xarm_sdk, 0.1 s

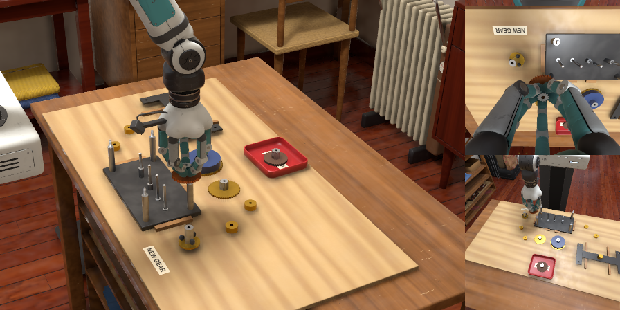R 456 -49 905, 0 -1 -100, 81 58 -1, 9, tips 0 -11 146, 13 -4 146, 8 11 146, -8 10 147, -11 -4 146. Base. Camera -70 -1248 1748, 39 75 -53, 89 -46 1
arm.set_servo_cartesian([456.3, -49.2, 904.8, -179.7, 0.6, 125.6])
arm.set_gripper_position(50)
arm.move_thumb(0.0, -11.5, 146.3)
arm.move_index(12.6, -4.2, 146.1)
arm.move_middle(7.9, 11.2, 146.2)
arm.move_ring(-7.9, 10.1, 147.0)
arm.move_little(-11.3, -4.0, 146.1)
base.move(0.0, 0.0, 0.0)

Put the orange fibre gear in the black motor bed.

arm.set_servo_cartesian([438.9, -1.9, 902.0, -179.8, 0.2, 125.6])
arm.set_gripper_position(92)
arm.move_thumb(0.0, 11.3, 131.1)
arm.move_index(-15.8, 8.1, 123.1)
arm.move_middle(-10.3, -13.5, 123.0)
arm.move_ring(14.0, -16.0, 121.0)
arm.move_little(18.5, 2.1, 123.1)
base.move(-0.1, -0.1, 0.0)
